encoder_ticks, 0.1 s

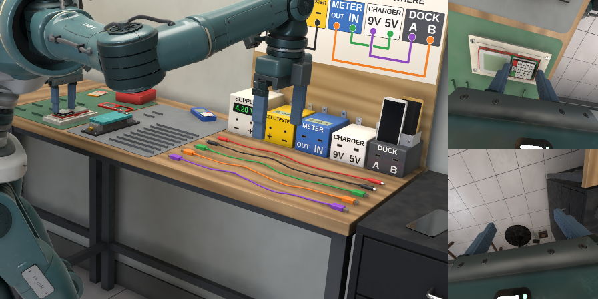R joints 97 86 -83 101 -87 104 -103, 375 -481 263, -1 0 -100, 89 46 -1, 110. L joints 69 106 -103 120 -102 58 -45, 232 478 42, 0 -1 -100, -87 -49 1, 49. Torso joints 418. Base. Camera -220 -1442 594, 43 84 -32, 90 -44 6
3151,3029,1105,3195,1062,3233,881,110,2833,3258,873,3409,890,2710,1535,49,418,0,0,2048

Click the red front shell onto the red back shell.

3151,3028,1105,3194,1061,3233,881,110,2847,3266,921,3405,928,2763,1510,64,418,0,0,2048
